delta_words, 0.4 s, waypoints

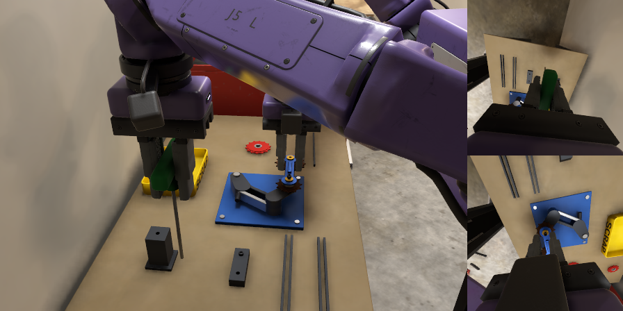R 88 401 644, 0 100 0, -99 0 15, 20. L -78 274 398, 0 100 0, -99 0 15, 21. Base. Camera 506, -2 51 86, 100 3 0

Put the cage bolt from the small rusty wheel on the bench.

R down 22 tipaway 0 L right 0 close 21 B500500500
